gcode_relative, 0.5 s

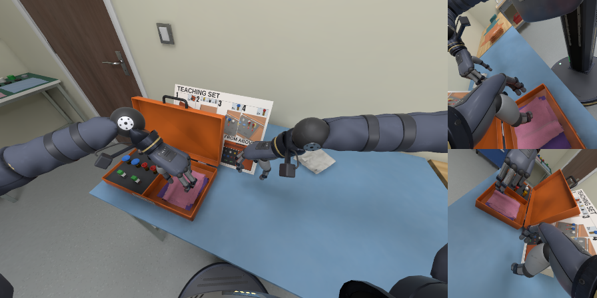R 414 -109 126, 0 0 -100, 53 85 0, 58, tips 15 11 124, 24 83 126, 6 83 125, -10 40 67, -21 39 60. L 385 123 122, 0 0 -100, 42 91 0, 47, tips 15 -16 124, 24 -78 125, 6 -78 125, -10 -41 66, -21 -39 59. Base. Head -3 46. Camera 131 -4 533, 70 -4 -72, -5 -100 0

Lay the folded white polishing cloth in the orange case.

T1 G91 G1 X13.8 Y-104.0 Z-9.2 A0.0 B-0.2 C-7.4 S66.6
T1 M100 (thumb) -0.1 -2.8 0.0
T1 M100 (index) 0.0 3.0 0.0
T1 M100 (middle) 0.0 2.9 0.0
T2 G91 G1 X0.0 Y0.0 Z0.0 A0.0 B0.0 C0.0 S46.9
